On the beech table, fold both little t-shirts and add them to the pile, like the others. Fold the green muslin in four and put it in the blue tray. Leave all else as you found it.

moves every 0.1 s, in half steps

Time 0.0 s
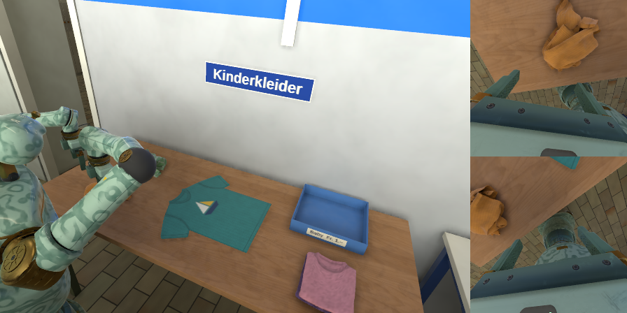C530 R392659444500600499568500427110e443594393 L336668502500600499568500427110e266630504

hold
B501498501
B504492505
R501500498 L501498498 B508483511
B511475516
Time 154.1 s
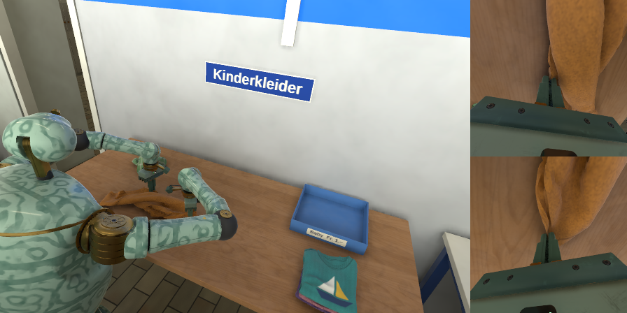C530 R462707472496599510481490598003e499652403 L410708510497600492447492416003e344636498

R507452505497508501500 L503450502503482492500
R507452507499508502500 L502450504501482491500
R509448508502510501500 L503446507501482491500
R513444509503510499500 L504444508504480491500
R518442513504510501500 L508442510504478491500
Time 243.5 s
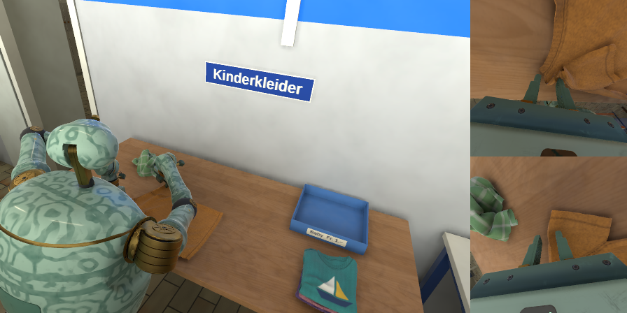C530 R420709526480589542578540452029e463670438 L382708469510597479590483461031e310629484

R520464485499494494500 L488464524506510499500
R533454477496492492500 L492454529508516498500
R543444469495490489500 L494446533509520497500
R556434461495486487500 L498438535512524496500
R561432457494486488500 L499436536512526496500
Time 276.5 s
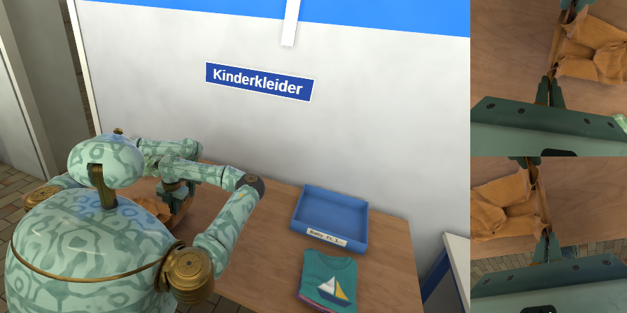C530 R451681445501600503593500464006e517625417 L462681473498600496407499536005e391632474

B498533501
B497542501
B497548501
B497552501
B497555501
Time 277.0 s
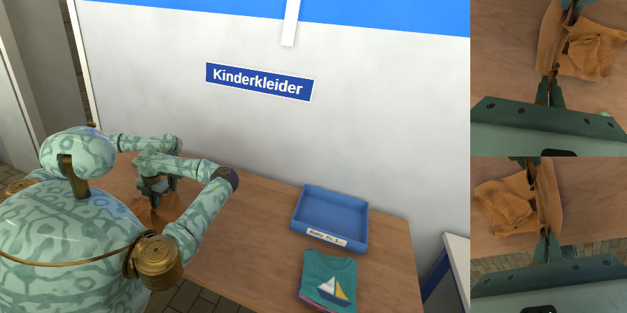C530 R428681453501600503593500464006e495624425 L440681481499600497407500536005e368632483

B497554501
B497550501
R501498498 B497543501
B498533501
B499523501
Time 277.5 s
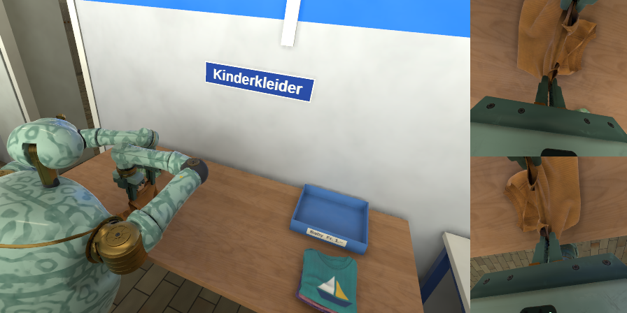C530 R404681463502600503593500464006e472624434 L416681491499600497407500536005e345632491

B500511501
hold
hold
hold
hold
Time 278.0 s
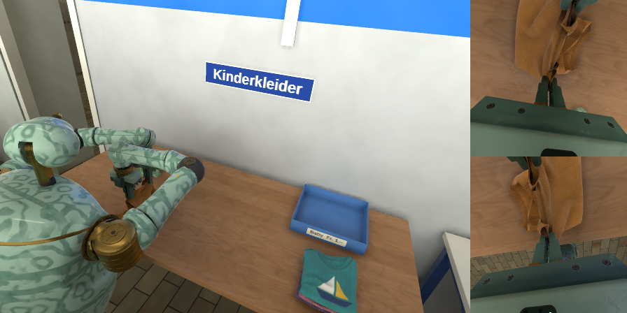C530 R402681464501600503593500464006e470624436 L413681492499600497407500536005e342632492

hold
hold
hold
hold
R492518502497500491500 L491516503497500491500
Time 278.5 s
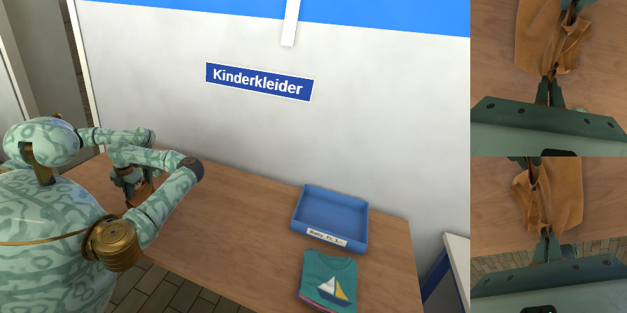C530 R402681464501600503593500464006e470624436 L413681492499600497407500536005e342632492

R484536506493502483500 L484534506493500483500
R477542508490502479500 L479542510490500479500
R481540506492502480500 L481542506490498479500
R486540503494500481500 L485540504492498480500
R486540503491500482500 L488538504492500480500
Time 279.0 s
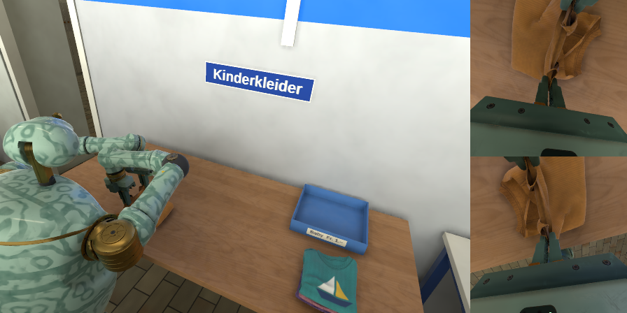C530 R398692465519598495591481464006e455625442 L409692493516598490408519534005e329646494

R488540504491500482500 L488538504491500482500
R491538503493500483500e450522512 L489538505491500482500
R492538502494502484500e454524510 L492538502493500483500
R492538502494502484500e451522507 L492538502493498483500
R493536500493500483500e449524506 L494538501493498483500
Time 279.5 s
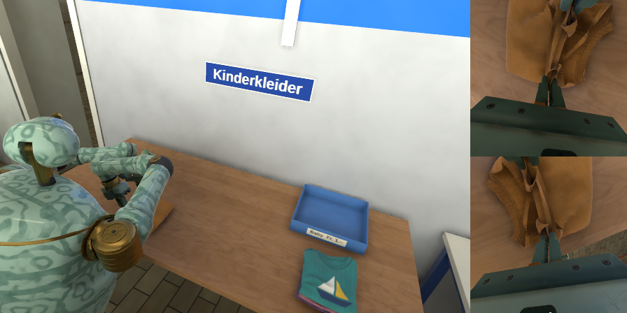C530 R395702466533594489587465465005e440631445 L407702494530594483412535533005e318659491

R494532501493500485500 L494532501494498484500
R497520501497500491500 L497520501497500491500
L500506500
hold
hold
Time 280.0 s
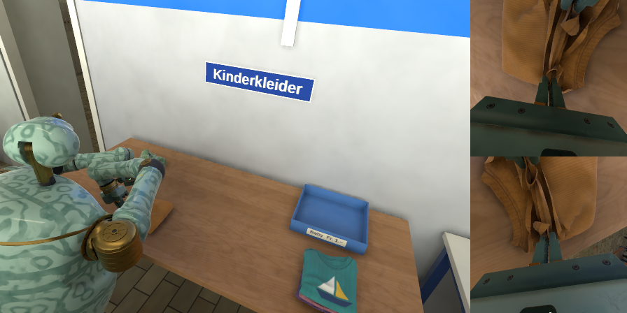C530 R394707466542590485583456467005e434634445 L406707495539590479415544531005e314664489

hold
hold
hold
R498498499503500509523 L498496499504500508523
R494496501507500517500 L494496501507500517500
R493494503510500521500 L493496503510500521500
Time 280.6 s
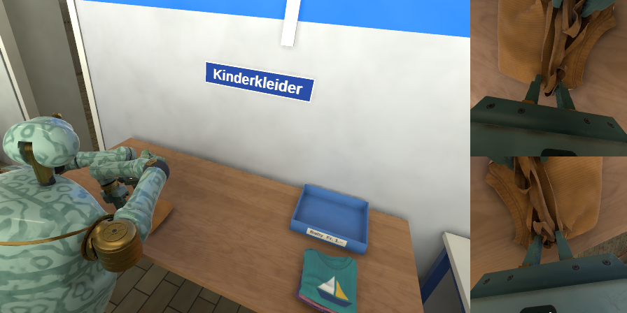C530 R394707467534593488587464465028e438634445 L405707495531593483412535532028e317662490

R488496504510498521500 L488496504510500521500
R481498506510498521500 L481496506510502521500
R474498509511500522500 L476496510511502522500
R469496513511500522500 L469496513511500522500
R466498513510500521500 L465498515510500521500
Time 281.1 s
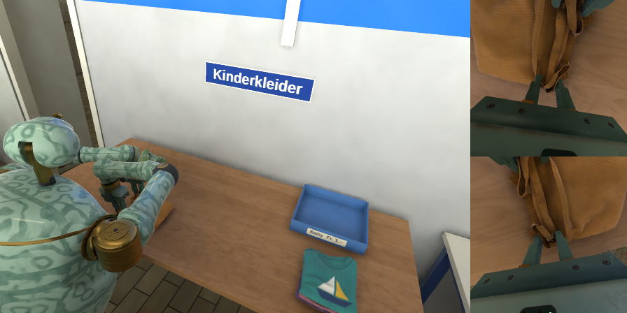C530 R388706469516599497592484464028e446637445 L400706497514599491408516535028e321655493

R469498510508498520500 L468498512508502520500
R478496507507498517500 L478496507507502517500
R493488503508500513500 L493488503507500515500
R505476496505500511500 L507476497505500511500
R517460493503500509500 L519458494503500509500
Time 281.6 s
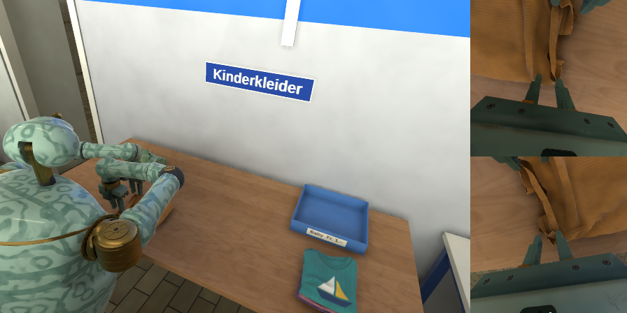C530 R385703470501600503593500464028e451639443 L396703499498600497407500536028e324649494

R527444489504500508500e548476487 L527444489503500509500
R536432486504500505500 L536432486503500507500
R540432484502500504500 L540432484502500504500
R528456488 L527456489
L511484495
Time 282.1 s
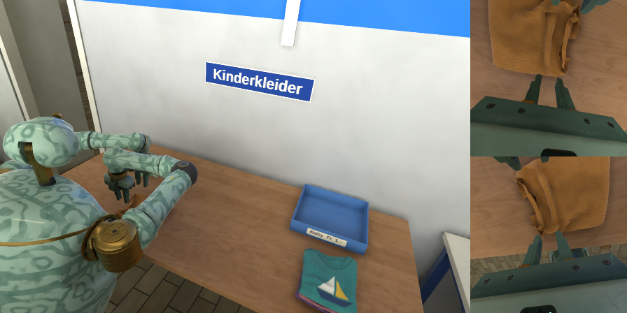C530 R393689467496600506593506464028e463631439 L404689496494600499407495536028e335637494

hold
hold
hold
hold
R540500481501500503514 L540502481502502504514
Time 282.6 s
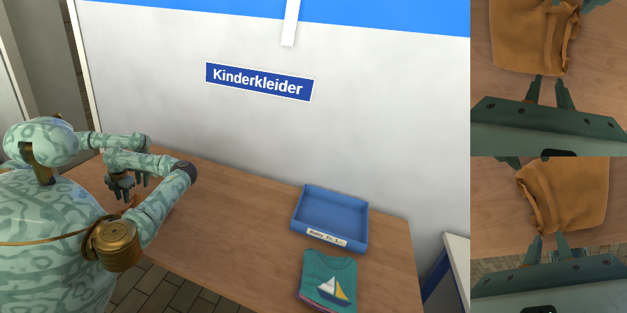C530 R393689467497600506593505464028e463631440 L405689496494600499407495536030e336637494

R581502464502502508500 L581504464502502508500
R597508455505502511500e605528439 L598506453503502509500
R586512460503502509500 L587510458504502508500
R570516466503500507500 L572514467505502506500
R561518472503500507500 L561518472504502508500
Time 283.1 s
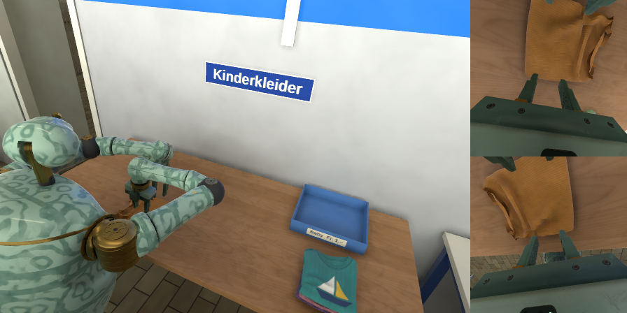C530 R416692458488599509592514464042e488637424 L427692486485599502408486538042e362636485

R550520476501502506500 L551520475503502507500
R537522482501502506500 L538524480504502505500
R520528489501500506500 L521528490
R511532495502500504500 L511532495502500504500
R503544499502500504500 L503544499502500504500
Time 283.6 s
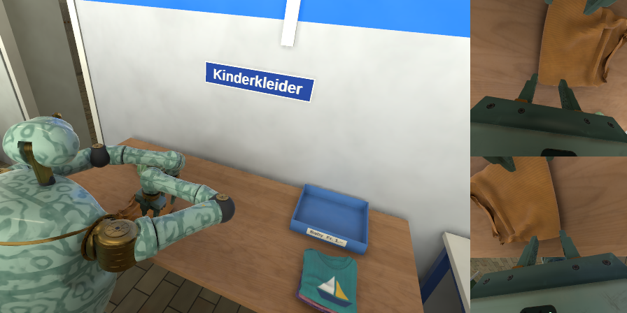C530 R423700455483598511591520463042e497644414 L435700483480598504410480538042e374640477

R498556499502500504500 L498556499502502504500
R497558501e498552489 L498558499
R497552501502500501500 L498552499502500501500
R498540499 L497540501
R499528497 L498528499
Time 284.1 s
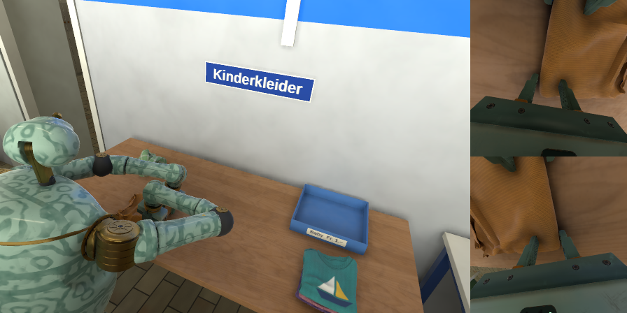C530 R423713455481597512590522463042e496656411 L435713483478597505410478538042e375649474

R500514500 L500514500
hold
hold
R494506501499500502492 L494506501500500500492
R489504505 L489506502
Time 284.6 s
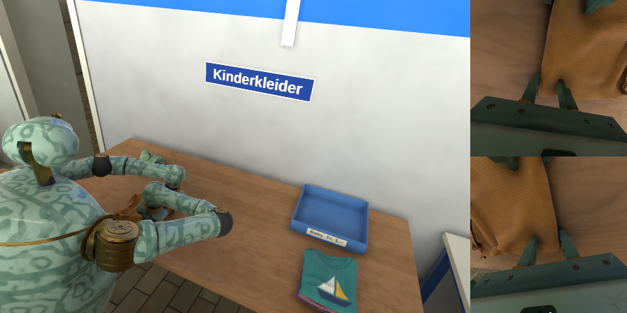C530 R423714455481598511590522463034e496657411 L434714483479598506410478538034e375650475

R484504506 L484506506501500503492
R483504507502500501492 L483504507
L489504505499500502492
R496502502502500501492
L497504501500500500492
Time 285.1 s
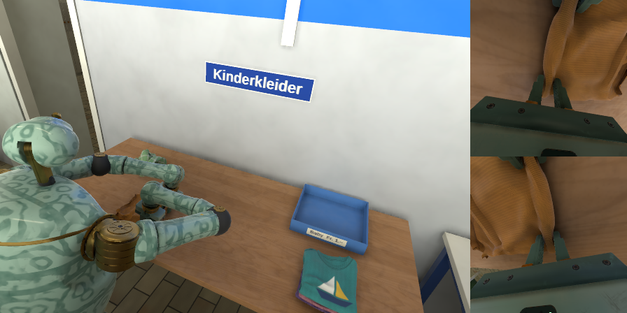C530 R420714456481597512590522463021e494657413 L432714484478597506410477538021e373650476

R499502502500500500492
L497506501500500500493
R500502500500500500494
L500506500498500499495
R501504498500500500496
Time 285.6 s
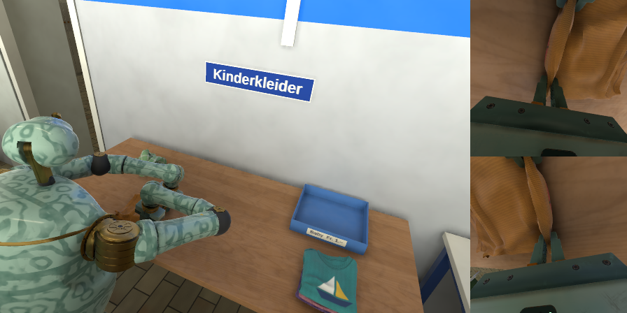C530 R420714456480597512590523464009e494657413 L432713484478597506410477538010e373649476

L499508497
hold
R500500500498500499500 L498504499498500499496
R497482501498500496497 L494486501498500496500
R491462503496500492497 L491466503497500493500
R485446504496500492497 L487448505496498492497
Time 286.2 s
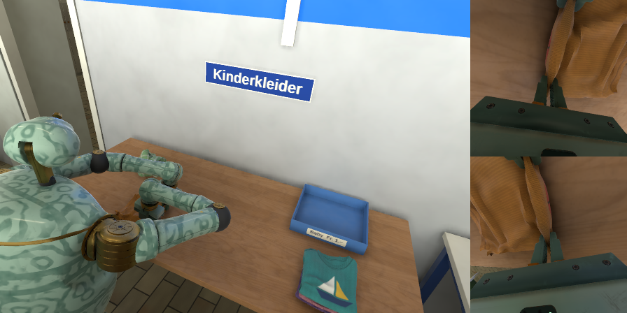C530 R419710456483598511591520463008e493654416 L431710485480598505410480539008e370648479

R484440506496500492497 L483440507496498492497
R479434510497500491500 L477434508494500491500
R472428512496500488500 L472428512495500489500
R465422515496500488500 L466420518495498489500
R463418518496498488497e447424541 L460414519496498488500
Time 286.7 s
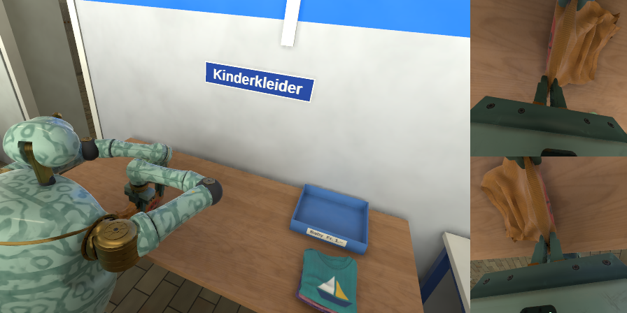C530 R413692459492599508592510463008e485635427 L424692488490599501408490538008e358638487

R463416518496498488500e444424535 L459412520498498489500
R466418518498498489500e446426526 L461416521497496491500
R473424515500498490500 L469424517498496492500
R479432512500496493500 L475432515500496493500
R490442508501494496500 L483440510501494496500
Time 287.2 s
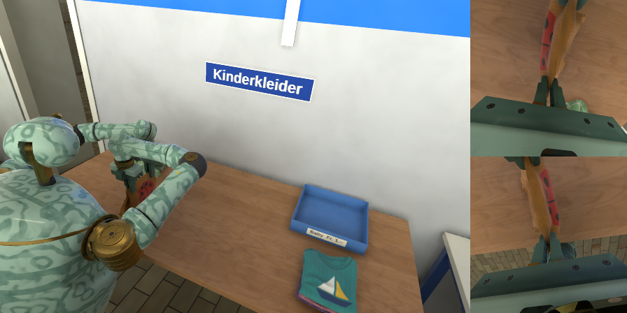C530 R405671464502600506594501465008e471616433 L415671493500600500406500535008e344626491

R499452504502490497500 L489450509502490497497
R508458503502486497500 L494458508502486497500
R512462504502484497500 L494462508501482498500
R517466504503478495500 L493464510504478498500
R519468504503474495500e516500491 L492466509504474498500
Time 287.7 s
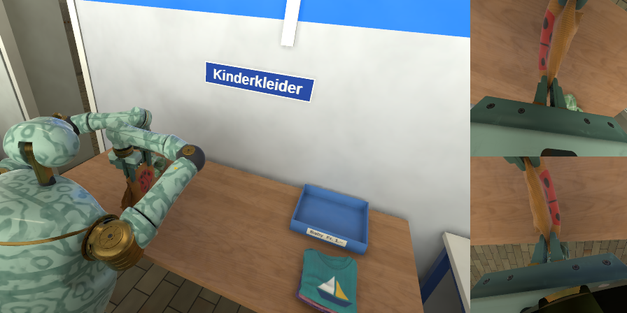C530 R407659466503600509598499479008e471610431 L413659495502600503402501522008e341618490

R522468503503470495500 L492468509503470495500
R525470505503468495500 L490470508503468495500
R524474507505466493500 L488474506503466495500
R526476508505466493500 L488474506503464495500
R528476509503466492500 L488476506503464495500
